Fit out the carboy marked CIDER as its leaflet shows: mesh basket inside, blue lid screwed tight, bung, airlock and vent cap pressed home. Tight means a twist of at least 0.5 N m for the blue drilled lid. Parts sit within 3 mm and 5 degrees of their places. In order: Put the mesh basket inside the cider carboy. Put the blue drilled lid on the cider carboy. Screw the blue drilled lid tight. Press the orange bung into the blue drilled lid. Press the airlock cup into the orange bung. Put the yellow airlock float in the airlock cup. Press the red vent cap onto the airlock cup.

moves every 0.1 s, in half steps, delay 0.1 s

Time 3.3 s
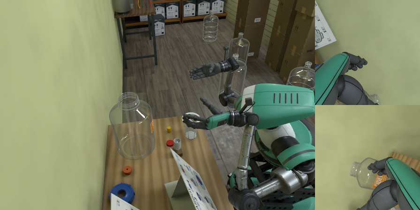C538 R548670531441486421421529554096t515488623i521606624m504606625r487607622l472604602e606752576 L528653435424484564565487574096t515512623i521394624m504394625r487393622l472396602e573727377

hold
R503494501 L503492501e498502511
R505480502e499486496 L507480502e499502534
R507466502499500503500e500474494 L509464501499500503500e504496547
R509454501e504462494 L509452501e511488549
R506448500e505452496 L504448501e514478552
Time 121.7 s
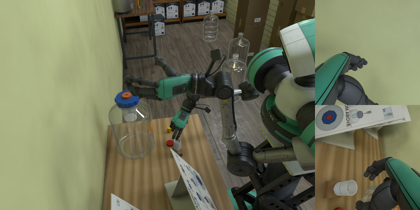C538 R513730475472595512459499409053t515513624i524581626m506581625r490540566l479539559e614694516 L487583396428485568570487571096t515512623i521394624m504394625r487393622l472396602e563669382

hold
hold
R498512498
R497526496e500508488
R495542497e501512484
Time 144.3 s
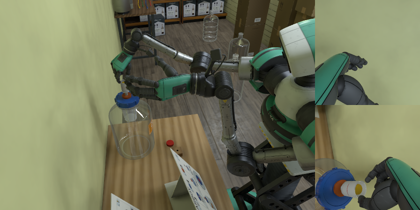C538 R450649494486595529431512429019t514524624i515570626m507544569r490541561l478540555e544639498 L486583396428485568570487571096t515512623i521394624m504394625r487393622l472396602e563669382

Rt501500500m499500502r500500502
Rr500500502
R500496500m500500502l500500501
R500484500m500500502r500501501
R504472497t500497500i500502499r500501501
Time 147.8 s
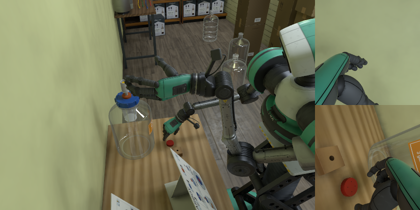C538 R502756494481595526419500441043t515507624i515587625m506544574r490540566l479539560e612696512 L487583396428485568570487571096t515512623i521394624m504394625r487393622l472396602e563669382

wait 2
R501510496
R501522494
R501538494
R501546494t500503500i500497500
R501540496t500507500i500493500m500500499r500500499
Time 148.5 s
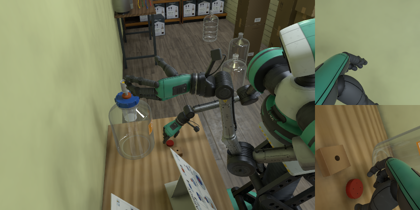C538 R502762493481595526419500441043t515507624i515587625m506544574r490540566l479539560e611697510 L487583396428485568570487571096t515512623i521394624m504394625r487393622l472396602e563669382

R500526498t500503500i500497500m500499500r499500500
R500514500t500507500i500493500m500500499r500500499l500500499
Rt500499500i500502500m500500501r500500501l501500500
Ri500502500
Rt500501500i500498500
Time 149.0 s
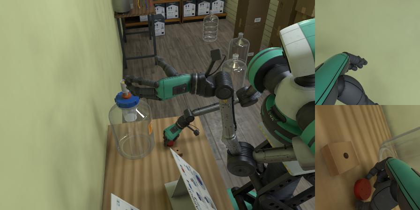C538 R502767493481595526419500441034t515513624i515581625m506544574r490540566l479539559e610698509 L487583396428485568570487571096t515512623i521394624m504394625r487393622l472396602e563669382

Rt500508500i500490500
Rt500512500i500488500
Rt500512500i500489500
Rt500503500i500497500m500500499r500500499
Rt501510498i501489498m500500497r500500497l500500498
R500500500t502518496i502481495l500500497
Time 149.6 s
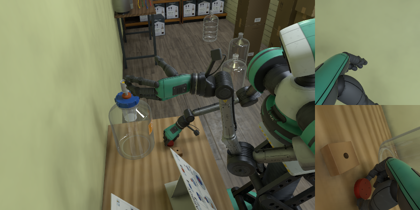C538 R502767493481595526419500441026t514518625i515575626m506544575r490540566l479539560e610698509 L487583396428485568570487571096t515512623i521394624m504394625r487393622l472396602e563669382

Rt502520495i502479494m500500497r500500497
Rt502523495i503477494m500500497r500500497l501500497
Rm500500497r500500497
Rm500500497r500500497l501501498
Ri503479495m500500497r500500497l500500498
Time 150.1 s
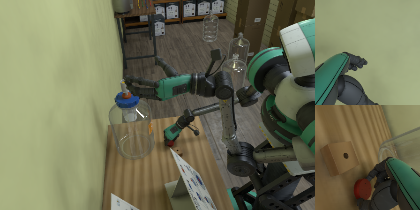C538 R502767493481595526419500441025t514518624i515572625m506544569r490540561l479539555e610698509 L487583396428485568570487571096t515512623i521394624m504394625r487393622l472396602e563669382

hold
R500498500m500500497r500501497l500500498
R500486500
R500466500m500500497
R500438498500498500500m500501498r499501499l500501499
R500414498500496500500
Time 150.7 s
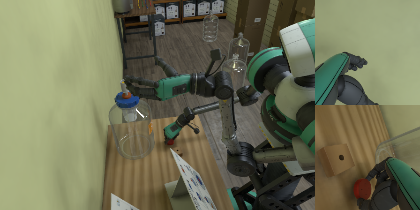C538 R502762493481595526419500441024t514519624i515573625m507544564r491541557l479539552e611698510 L486583396428485568570487571096t515512623i521394624m504394625r487393622l472396602e563669382

R500398500e503484526
R500390498498496500500m500500499r500501499l500501499e498482525
R499386496
R498386498500496498500
R495388497500496498500
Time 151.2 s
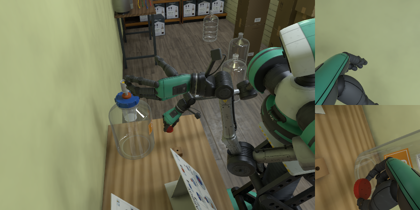C538 R502734492480595525421499439025t514519624i515573625m507545563r490542556l478541551e611693517 L487583396428485568570487571096t515512623i521394624m504394625r487393622l472396602e563669382

R493388495500496498500
R491386494500496500500
R487388494500496500500e450478513
R482388493500496500500e441476509
R479390494500496498500e432470506
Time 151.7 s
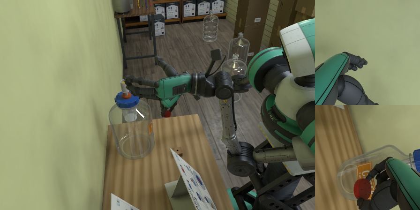C538 R499704492479595525423500436025t514519624i515573625m507545563r490542556l478541551e602687523 L487583396428485568570487571096t515512623i521394624m504394625r487393622l472396602e563669382

R472392493500496498500
R466394494
R459396495498496500500
R453400496498496500500
R446404495498496500500e418452472
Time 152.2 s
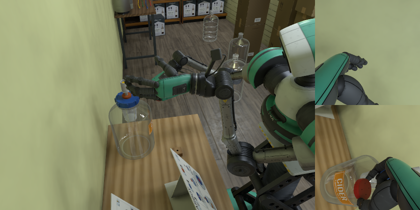C538 R490675491479595524425500434025t514519624i515573625m507545563r490542556l478541551e583676525 L487583396428485568569487571096t515512623i521394624m504394625r487393622l472396602e563669382

R438406497500496500500e418450464
R430414496500496502500e420444460
R422420498498496502500
R413430499498496502500
R407442503500496502500
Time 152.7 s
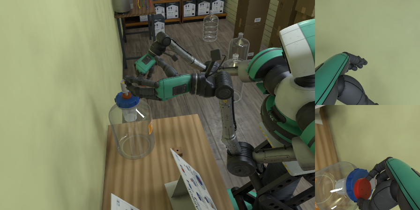C538 R472652492479595523428501431025t514519624i515573625m507545563r490542556l478541551e560661517 L486583396428485568569487571096t515512623i521394624m504394625r487393622l472396602e563669382

R409462502500494502500
R415480503
R439498501501496504500
R465506500
R484508501
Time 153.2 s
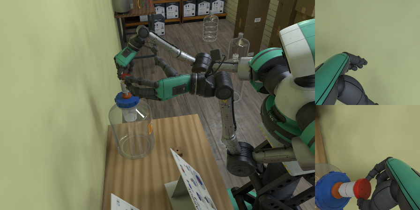C538 R452645494479595523430501428025t514519624i515573625m507545563r490542556l478541551e547643504 L486583396428485568569487571096t515512623i521394624m504394625r487393622l472396602e563669382

hold
hold
hold
Rt504527493i503474492r500501500l500501500
R500504500t505535489i505467488
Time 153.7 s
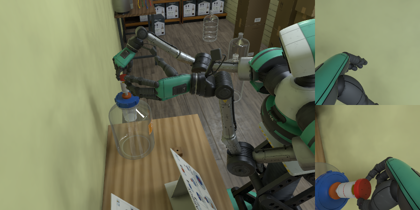C538 R450645494477595523430501428025t514519624i515573625m507545563r490542556l478541551e546643503 L487583396428485568570487571096t515512623i521394624m504394625r487393622l472396602e563669382

R500510500t505536488i505466487
R500514502t504536488i502465486
R502514502t507535488i495464485
R502516500t508536488i502465486
R500518500t505536488i505465487
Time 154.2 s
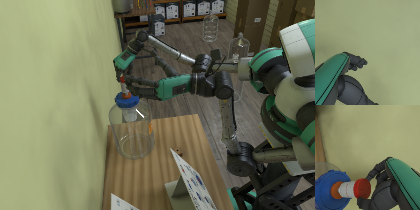C538 R450649494477595523430501428024t516519624i516572625m507545563r490543556l478542551e547645504 L486583396428485568570487571096t515512623i521394624m504394625r487393622l472396602e563669382

R500520500
R500522500
R500522500500500500500
R500518500
R500518500
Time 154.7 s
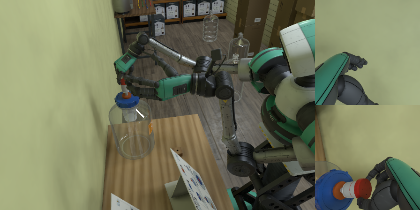C538 R450652494476594523430500428024t515520624i515573625m507545563r490543556l478542551e548648505 L487583396428485568570487571096t515512623i521394624m504394625r487393622l472396602e563669382

hold
R498516500
hold
R500518500
hold
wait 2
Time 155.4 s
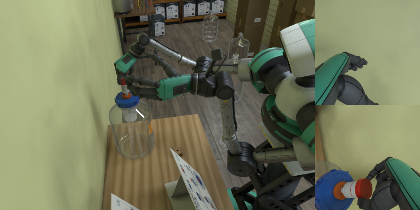C538 R450652494476594523430499428024t514520624i515573625m507545563r490543556l478542551e548649505 L487583396428485568570487571096t515512623i521394624m504394625r487393622l472396602e563669382

hold
R500508500t503519496i502481496
R500500500500500500500t501500500i500499500
R500500500t500499500i500501500
Rt500499500i501501500
Rt500499500i500501500
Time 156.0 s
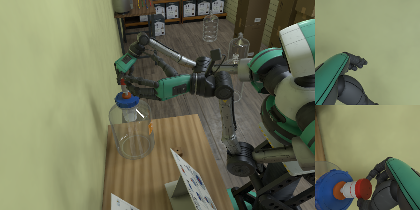C538 R450652494476594523430499428027t514517624i514575625m507545563r490543556l478542551e548649505 L486583396428485568570487571096t515512623i521394624m504394625r487393622l472396602e563669382

Rt500498500i500502500
Rt501491500i500508500m500499504r500499502l501498502
Rt501492500i501510500m500498507r500498506l500499503
Rt501495500i501506500m500499509r500499505l501498505
Ri501501500r500499503l500499504
Rt501501500i500498500m500501505r500500502
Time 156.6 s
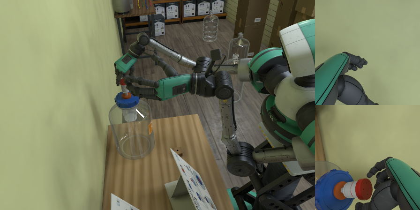C538 R450652494476594523430499428039t514510624i515585626m507543570r490541561l478540555e548649505 L486583396428485568570487571096t515512623i521394624m504394625r487393622l472396602e563669382

Rr500500502l500500502
Rr500500502
Rr500500502l500500502
Rr500500502
hold
R500498500r500499501l501500501
R500486500r500499501
R502474502
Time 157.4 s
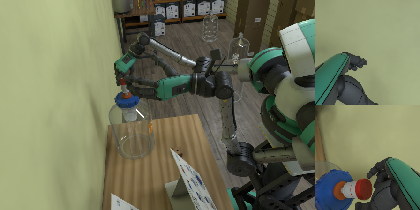C538 R450652494476594523430499428038t515511624i515583626m507544574r490541565l478540559e548649505 L486583396428485568570487571096t515512623i521394624m504394625r487393622l472396602e563669382

R513466506
R527464515
R548468532
R569474544
R578482551l500499500
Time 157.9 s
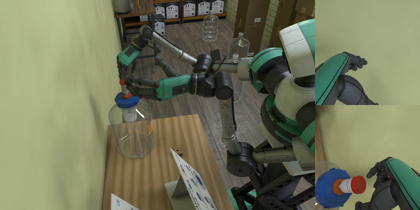C538 R456644497476594523430499428038t515511624i515583626m507544574r490540566l479540559e550647508 L486583396428485568570487571096t515512623i521394624m504394625r487393622l472396602e563669382

R578486549
R562490540
R543494527
R525498514
R511500506
